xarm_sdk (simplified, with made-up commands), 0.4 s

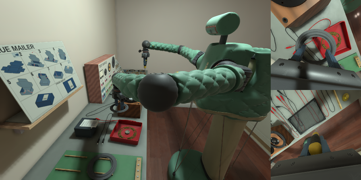R 590 -532 1137, 0 1 -100, -33 -94 -1, 29. L 718 179 968, 0 0 -100, -71 71 0, 67. Base. Camera 495 952 1443, 13 -91 -40, -99 -14 1
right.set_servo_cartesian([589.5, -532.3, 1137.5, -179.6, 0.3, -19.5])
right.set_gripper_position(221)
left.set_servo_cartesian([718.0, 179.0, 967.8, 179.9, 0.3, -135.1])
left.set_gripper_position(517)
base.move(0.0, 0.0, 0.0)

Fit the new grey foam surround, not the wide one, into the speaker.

right.set_servo_cartesian([589.9, -532.5, 1137.9, -179.6, 0.2, -19.5])
right.set_gripper_position(147)
left.set_servo_cartesian([696.0, 77.9, 966.9, 180.0, 0.1, -135.1])
left.set_gripper_position(538)
